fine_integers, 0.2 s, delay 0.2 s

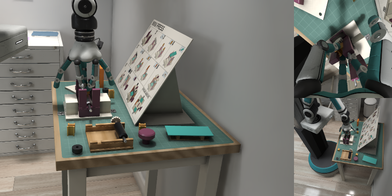R 388 96 76, 2 0 -100, 32 -95 1, 10, tips 0 -25 147, 89 -29 145, 7 5 147, -5 5 149, -89 -29 145. Base. Camera 594 -854 411, -1 94 -35, 100 3 7
38849,9606,7552,30993,5035,372,1033,0,-2450,14690,8895,-2918,14484,673,514,14684,-466,456,14940,-8924,-2861,14486,0,0,0

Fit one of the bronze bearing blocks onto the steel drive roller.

38807,9661,6573,30994,5030,367,0,0,-1036,14047,8858,-2917,14499,-321,-539,13818,534,-1543,13541,-8935,-2856,14479,1,6,0
